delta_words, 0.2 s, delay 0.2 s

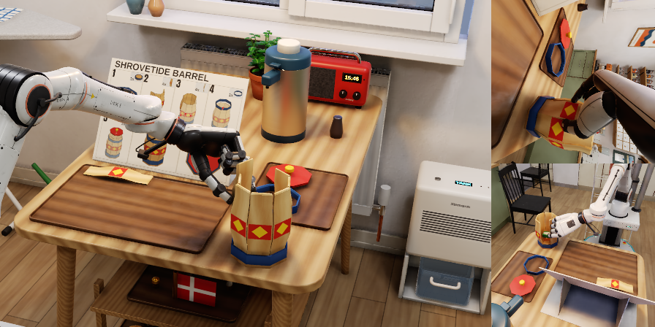R 15 889 1535, 55 61 -57, 72 0 69, 32, tips 22 31 176, 21 103 178, 9 64 89, -14 60 80, -31 60 72. Base. Camera 1772, 2 47 88, 100 -4 0

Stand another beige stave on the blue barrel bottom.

R down 5 close 15t500513498i501488498m500500500r500500500l501500500 B500500500
